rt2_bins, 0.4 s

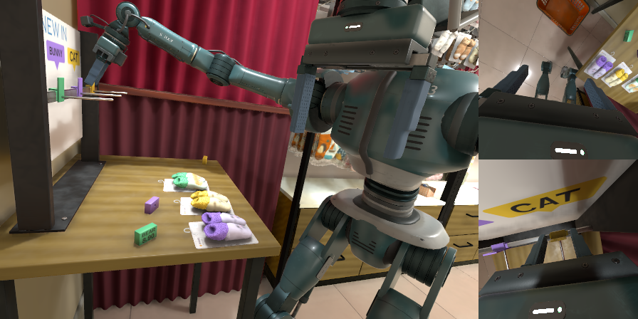R 560 -619 275, 41 -15 -90, -35 -94 0, 46. L 417 81 274, 0 0 -100, 0 -100 0, 110. Base. Camera 688 231 304, -62 -74 -26, -78 61 14

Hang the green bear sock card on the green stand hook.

0 118 132 141 128 128 128 147 128 128 128 128 128 128 0 128 128 128
